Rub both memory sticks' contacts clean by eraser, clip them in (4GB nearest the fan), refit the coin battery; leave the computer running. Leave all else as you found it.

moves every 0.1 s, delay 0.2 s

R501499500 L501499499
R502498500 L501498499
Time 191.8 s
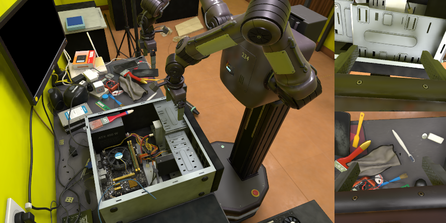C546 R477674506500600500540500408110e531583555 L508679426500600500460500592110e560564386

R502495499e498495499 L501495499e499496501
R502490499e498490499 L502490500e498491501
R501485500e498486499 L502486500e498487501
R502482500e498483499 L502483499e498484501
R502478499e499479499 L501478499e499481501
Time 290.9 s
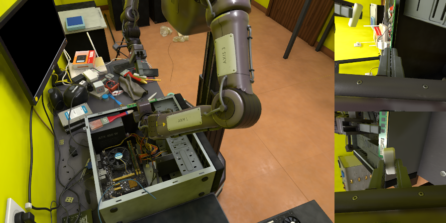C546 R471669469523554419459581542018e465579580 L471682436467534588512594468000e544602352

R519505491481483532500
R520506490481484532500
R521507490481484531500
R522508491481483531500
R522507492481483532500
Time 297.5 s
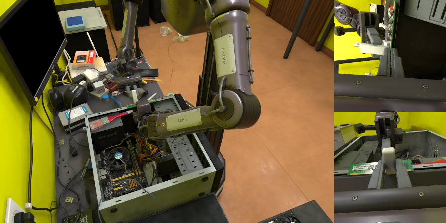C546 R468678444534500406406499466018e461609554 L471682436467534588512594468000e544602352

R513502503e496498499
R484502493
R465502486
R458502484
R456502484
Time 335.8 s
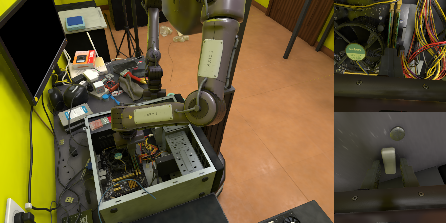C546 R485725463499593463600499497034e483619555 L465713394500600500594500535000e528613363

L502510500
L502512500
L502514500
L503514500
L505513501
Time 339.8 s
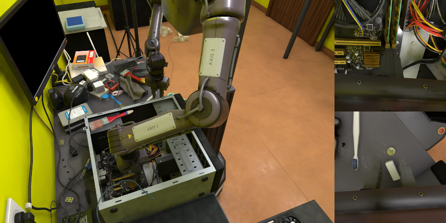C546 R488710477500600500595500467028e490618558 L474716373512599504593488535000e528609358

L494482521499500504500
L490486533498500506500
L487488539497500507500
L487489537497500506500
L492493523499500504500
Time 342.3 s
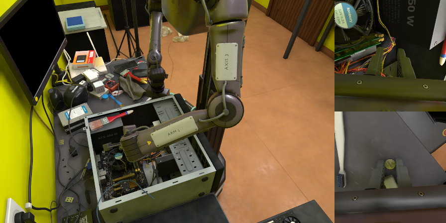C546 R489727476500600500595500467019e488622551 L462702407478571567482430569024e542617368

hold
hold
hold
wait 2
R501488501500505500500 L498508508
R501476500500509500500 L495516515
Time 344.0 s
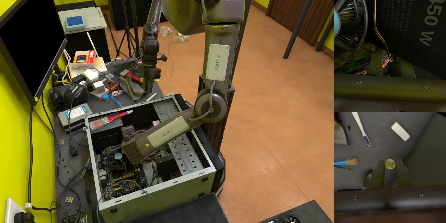C546 R475692471488595472571488430019e492609569 L458713417474566570477425562024e535622376

R473458491484516505500
R475462492484515505500 L502500496
R484476495490510504500 L501499498
L501496498
L503489493
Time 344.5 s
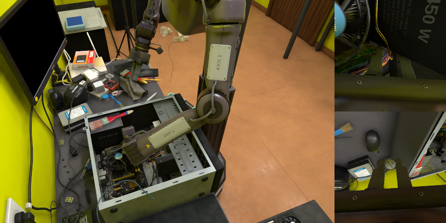C546 R461670467470582452550471419019e490598578 L458711416474566570477425562024e535622375

L506483487
L507481484
L507482485
L505489491
L502496498
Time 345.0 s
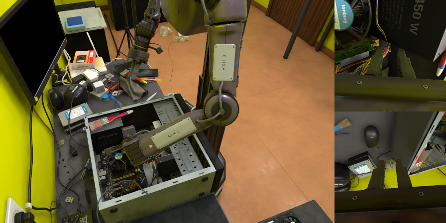C546 R461670466468581451549470418019e491598578 L460705410474567570476426563024e540620372

hold
hold
L500508509
L499516517
L499517519
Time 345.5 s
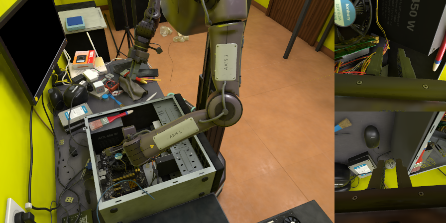C546 R460670466468582452549470418019e491598578 L461703409474567570476426562024e542619370

L498515517
L498512514
L499508509
L501506502
L502505497
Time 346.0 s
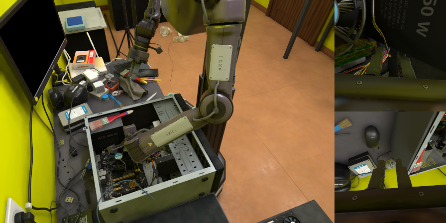C546 R460670466468582452549470418019e491598578 L459711418474567570476425562024e538622375

L502501496
L502499495
L503498494
L503499494
hold
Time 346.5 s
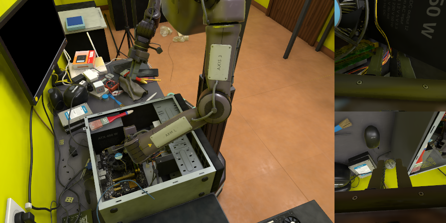C546 R460670467468581452549470418019e491598578 L460712417474566570477425562024e537622376

L502500496
L502498497
L501495498
L501489494
L502483487
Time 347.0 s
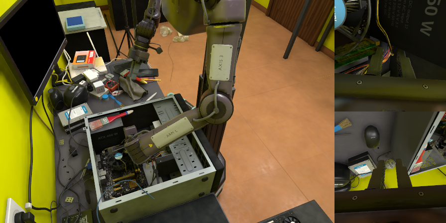C546 R461670466468582452549470418019e491598578 L460711416474567570476426562024e538622375

L503481483
L503482484
L502489489
L501496497500500500500
hold
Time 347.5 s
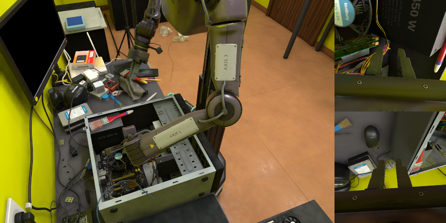C546 R461670466468582452549471418019e491598578 L461703409474567569476426563024e542619371

hold
L506485486
L512471471
L516466469498503501500
L516468477496507502500e512479477
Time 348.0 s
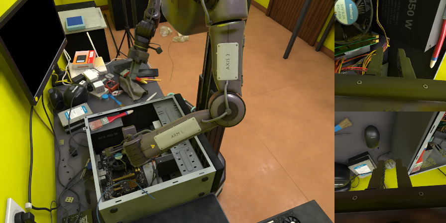C546 R460670467468581451549470418019e491598578 L462698404474567569476426563024e544618369

L514474486492515504500e501475474
L512481493488523506500e491475474
L511484496485526507500e488476477
L512485498485527507500e489478481
L513484499485527507500e490482485
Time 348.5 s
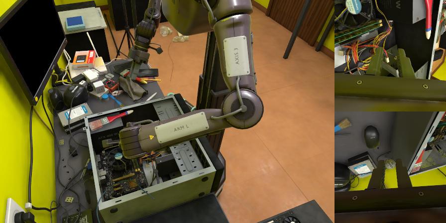C546 R461670466468582452549471418019e491598578 L470684395487576564500436577024e548606356

L513483499485527507503e490482487
L513483498485527507500e488480487
L512483498485527507500e487479487
L511483498485526507500e486478487
L510482498485526507500e485478489
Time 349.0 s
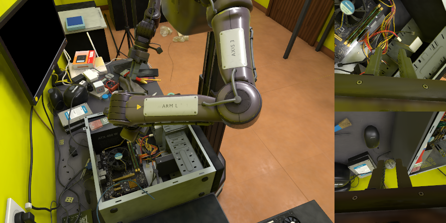C546 R461670466468582452549471418019e491598578 L477676394503591541548463579027e543594347

L510482498485526507500e485479491
L510482498485527507500e484480493
L510483498485527507500e484482494
L508483498486524506500e482484496
L506489499492515504500e489490499
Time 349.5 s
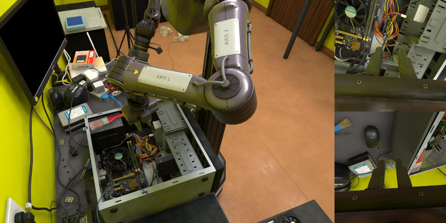C546 R460670466468582452549471418019e491598578 L482666393503599511585491551027e535582341

hold
hold
hold
hold
B500500501
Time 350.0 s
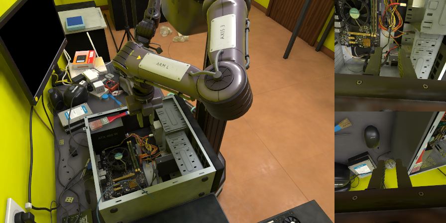C546 R461670466468582452549471418019e491598578 L483663392500600500594500535027e531577339

B502503508
L501500500499500500500 B506509521
B510515537
L500501496 B513521550
B515525560
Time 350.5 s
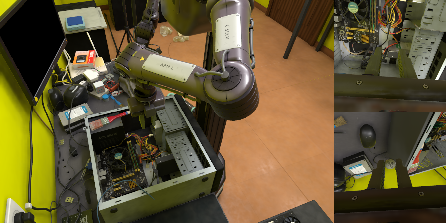C546 R460670462470581450553470420019e487598575 L486662388500600499592500539027e534578338

B517528567
B518530571
B518529570
B516527566
B514524559
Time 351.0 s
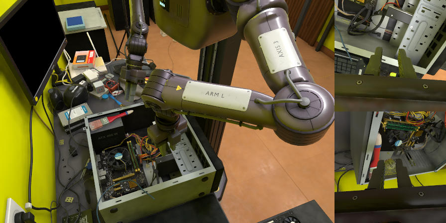C546 R462670425483582445570471435019e462598545 L505663361500600500580500561027e563578325

B512521549
L501499503500500500500 B509515537
B506509522
hold
hold
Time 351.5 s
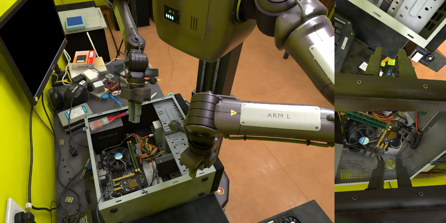C546 R471670400494582443581471450019e447598515 L526663344500600500567500575027e591578320

hold
L500499501
hold
hold
hold
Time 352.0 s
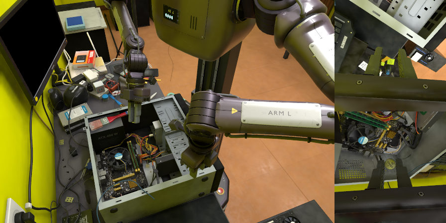C546 R471670400494581442581470450019e446598513 L525663345500600500567500575027e592578320

hold
hold
R494500494500515492500
R489500485500530484500
R488500481500536482500
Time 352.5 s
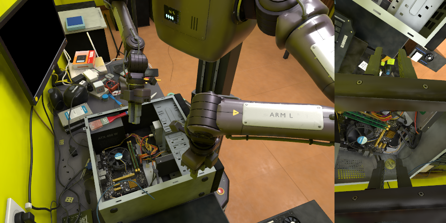C546 R471670399494582443580469448019e446598513 L525663344500600500566500575027e592578320

R488501481500536482500
R488501482500535481500
R487501483500535481500
R488501484500536482500
R489503485500536482500
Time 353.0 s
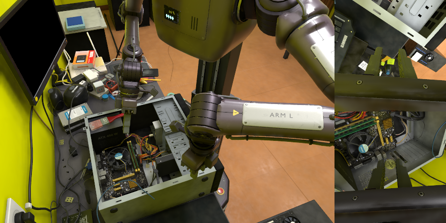C546 R463671389487586450516453414018e462613507 L526663344500600500566500575027e592578320

R490504486500536482500
R491506487500535482500
R491510487501534483500
R491516488503532484500
R491529490508526488500
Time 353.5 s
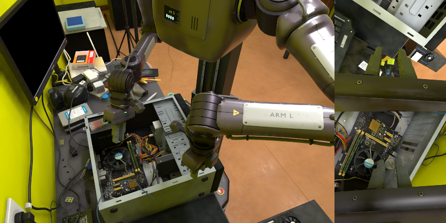C546 R458673380488591461443461427018e487625491 L526663344500600500566500575027e592578320

R492541492513520491500
R494548496514516493500
R497550499514515493500
R499550501513515493500e492503464
R499545502512513493500
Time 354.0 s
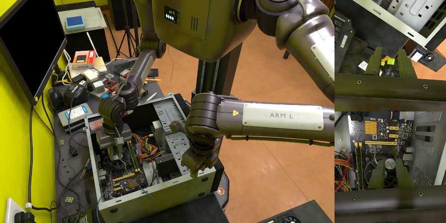C546 R454694375494599485412487454018e487630470 L525663344500600500566500575027e592578320

R499527502507508496500
R500508502
R500501503500500500500
hold
R500499501
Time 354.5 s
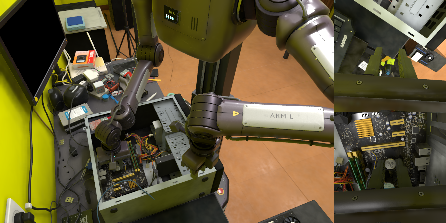C546 R454709375500600500405500468018e485631457 L526663344500600500566500575027e592578320

hold
hold
hold
hold
hold
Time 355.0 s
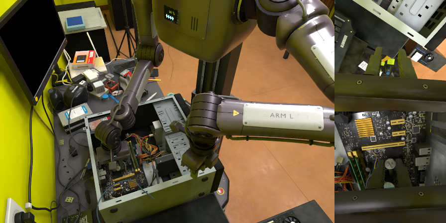C546 R454709375500600500405500468018e485631456 L526663344500600500566500575027e592578320

R500510502
R500521501
R500523500
R500520500
R500515501
R500508502500501500510
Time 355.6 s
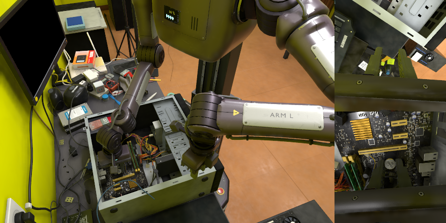C546 R454717375500600500405500468018e485631453 L526663344500600500566500575027e592578320

R500502502500501500506
hold
R500500502
hold
hold
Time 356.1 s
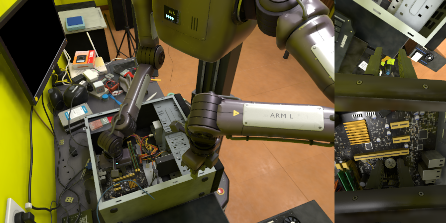C546 R454721375500600500405500469028e485631452 L526663344500600500566500575027e592578320

hold
hold
hold
R500495500
R500492500499500500476
R500494501
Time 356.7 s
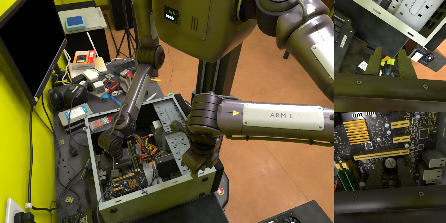C546 R454721375500600500405500469024e485631452 L526663344500600500566500575027e592578320

R500498501500500500500
R500499501
hold
hold
R500500501
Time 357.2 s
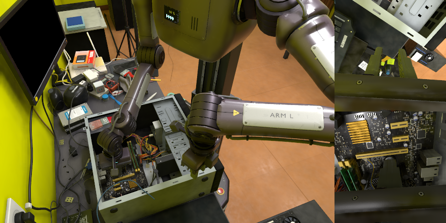C546 R454719374500600500405500469000e486631452 L526663344500600500566500575027e592578320

R500504501
R500507501
R500508501
R500508501
R500511501
R500514501
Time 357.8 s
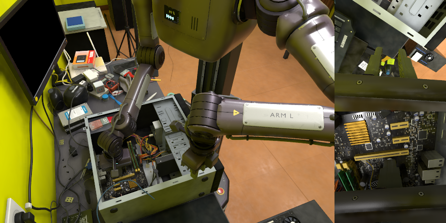C546 R454721374500600500405500469000e485630451 L526663344500600500566500575027e592578320

hold
hold
R500515502
hold
R500513502
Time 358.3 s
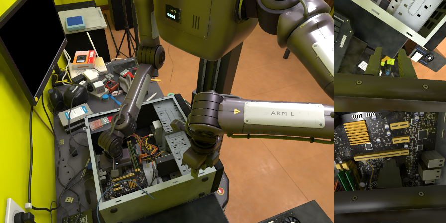C546 R454721374500600500405500469000e485630450 L526663345500600500567500575027e592578320

R500505502
R500495501
R500485501
R500477502
R502475504
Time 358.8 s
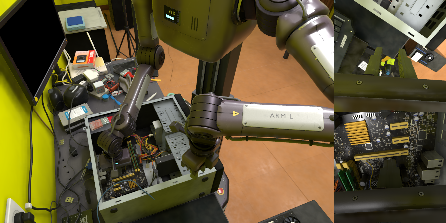C546 R454720374500600500405500469000e485631451 L525663344500600500566500575027e592578320

R502477503
R500486501
hold
hold
hold
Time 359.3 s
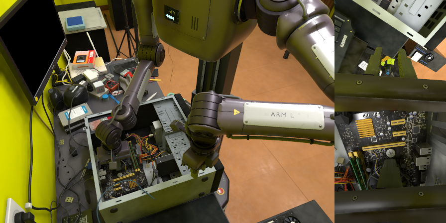C546 R454709375500600500405500469000e485631456 L526663344500600500566500575027e592578320

R499477501497497503513
R499454502493495506525
R501447504492494507500
R500448504492494507539
R495448503492494507500
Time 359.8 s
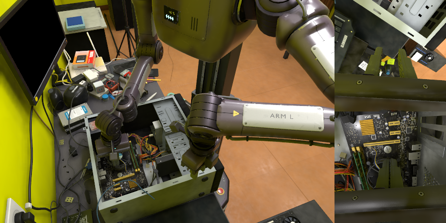C546 R454697375495600493407493464008e484631462 L526663344500600500566500575027e592578320

R488452504492494507500
R473465509497495506500
R458480514503496504500
R450491516505497504500
R449496516505498503500
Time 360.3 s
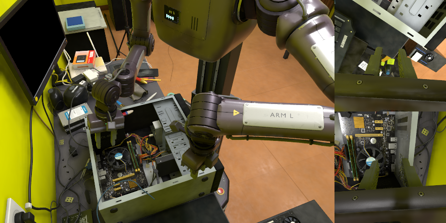C546 R445673377484597482413478456040e475630474 L526663344500600500566500575027e592578320

R449499517505498503500
R450502517505498503500
R455512519504498502500
R461524520504498499500
R471535519504498496500
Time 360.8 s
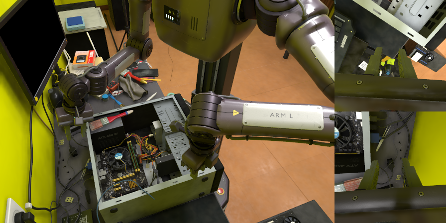C546 R417673385480597490416477450040e473630469 L526663344500600500566500575027e592578320

R479542518503498495500e505501482
R483546518502498494500e501500484
R484546519502497494500
R483546519502497494500
R484542517502498495500
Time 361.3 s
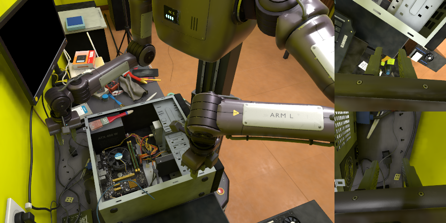C546 R403695395489599496417488446040e475631460 L526663344500600500566500575027e592578320

R491525511501499497500
hold
R501499501
hold
R500502503500500500497
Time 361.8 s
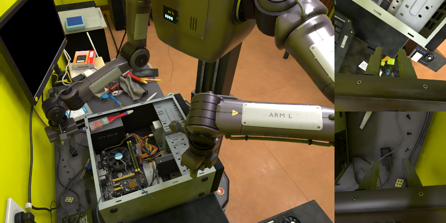C546 R397709400495600498418495443040e470630454 L525663344500600500566500575027e592578320

R496517511501499498500
R493531518502498496500
R494530516501498496500
R497522510
R499516504
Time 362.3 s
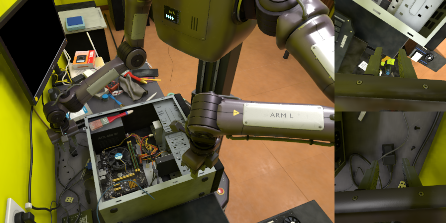C546 R396718405499600500419499441037e467630452 L526663344500600500566500575027e592578320

R501512502
R501506501
hold
hold
R500499501500500500478
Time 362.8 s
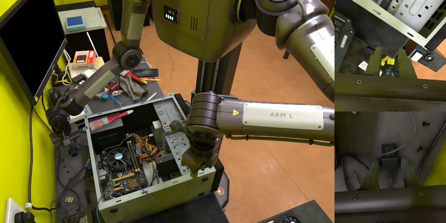C546 R395725406500600500419500441037e463628450 L526663344500600500566500575027e592578320

hold
hold
hold
hold
hold
hold
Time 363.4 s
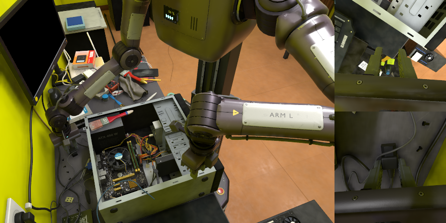C546 R395725406500600500419500441027e463628450 L526663344500600500566500575027e592578320

hold
hold
R499497502508500506500
R497494505516500511500
R496492508519500513500
R495491510519500513500
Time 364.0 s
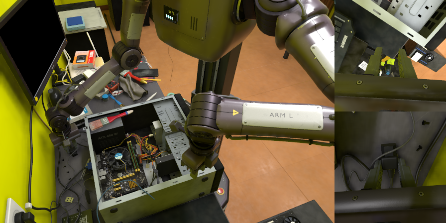C546 R395725406497600504419500441027e463628451 L525663344500600500566500575027e592578320

R493491512519500513500
R491488513518500512500
R493477510509500507500
R499465504499499501500
R507458494492495497500
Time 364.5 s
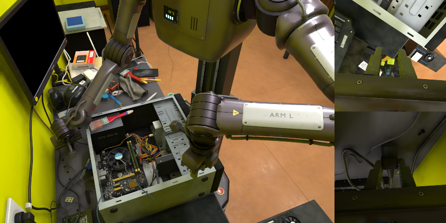C546 R391720411473589538419500441027e454626451 L526663344500600500566500575027e592578320

R513454485487490497500
R516452481486488498500
R518451482487489499500 L498500501500501501500
R518450486487490501500 L486500506498507509500
R518450491488491502500 L475501512496512517500e513496504
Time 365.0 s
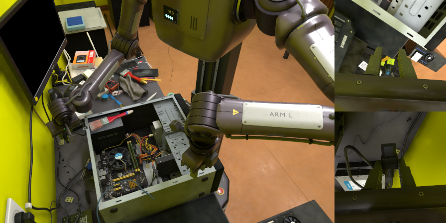C546 R395698407471593520427492432027e460628468 L526663345500600500566500575027e592578320

R521451494488491502500 L470500516496515520500
R526454497489492502500 L469498517496516520500
R533460501490494500500 L469498517495515521500
R539465506492496497500e532496518 L468499516495515521500
R543469508492497496500e533494519 L469498516495515521500
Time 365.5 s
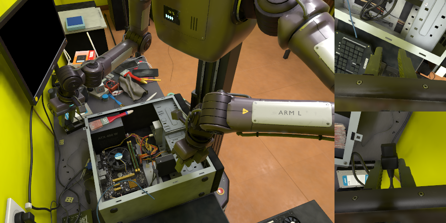C546 R407671402468594493440474425027e472628480 L513663350473596497578524558027e598577322

R541473508493498497500e529492518 L469497516495515521500
R526484505496499497500e517494511 L469497517495516521500
R508495503e505498502 L469497517496516522500
L469497517496515522500
L470497517495515521500
